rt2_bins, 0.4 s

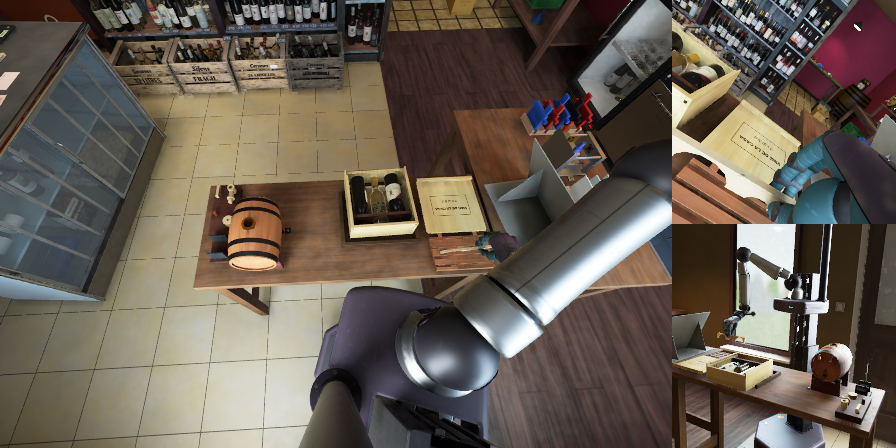R 411 -191 143, 29 9 -95, 91 29 30, 2, tips 15 38 125, 24 55 126, 6 56 125, -10 42 56, -22 42 51. Base. Camera 1 167 940, 42 11 -90, 25 -97 0

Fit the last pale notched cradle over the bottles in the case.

0 164 189 134 129 123 130 255 128 128 128 128 128 128 128 128 128 128 128 128 128 128 128 128 128 128
